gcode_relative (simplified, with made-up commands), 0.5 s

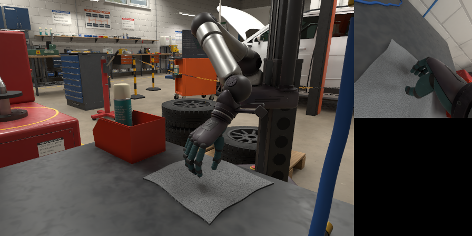R 334 573 40, 4 -4 -100, 81 59 0, 43, tips 15 18 124, 21 76 126, 4 76 125, -13 76 122, -28 78 109. Camera 430 1182 346, -3 -97 -26, -100 3 0

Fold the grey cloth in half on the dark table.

G91 G1 X3.4 Y0.3 Z-9.7 A0.3 B0.3 C1.1 S43.2
